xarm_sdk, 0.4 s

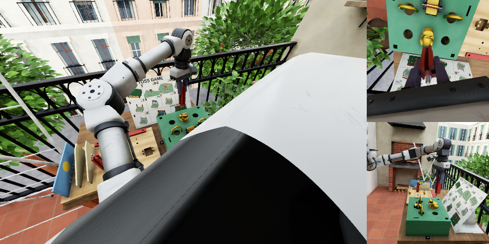R 624 -428 294, -1 2 -100, -3 100 2, 26. Base. Camera 228 -55 639, 49 -47 -73, -69 -72 0
arm.set_servo_cartesian([623.6, -428.1, 293.5, 179.1, -0.5, -178.4])
arm.set_gripper_position(198)
base.move(0.0, 0.0, 0.0)

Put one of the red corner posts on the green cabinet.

arm.set_servo_cartesian([615.5, -527.5, 301.1, 179.3, -0.5, -195.2])
arm.set_gripper_position(4)
base.move(0.1, 0.0, 0.0)
